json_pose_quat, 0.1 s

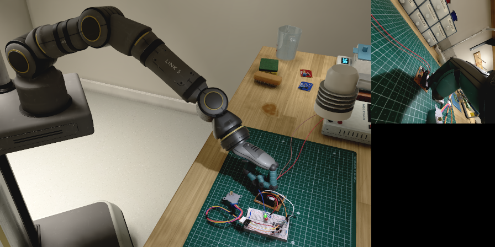R 461 -548 25, -3 -35 -94, 50 -82 29, 0, tips 18 37 68, 14 43 105, 5 37 63. Camera 117 -951 559, 31 76 -58, 93 -38 0
{"arm": {"position": [0.461, -0.548, 0.025], "rotation": [0.168, 0.951, 0.253, -0.061], "gripper": 0.000, "thumb": [0.018, 0.037, 0.068], "index": [0.014, 0.043, 0.105], "middle": [0.005, 0.037, 0.063]}}

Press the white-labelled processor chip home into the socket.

{"arm": {"position": [0.462, -0.547, 0.033], "rotation": [0.168, 0.950, 0.257, -0.060], "index": [0.014, 0.044, 0.105]}}
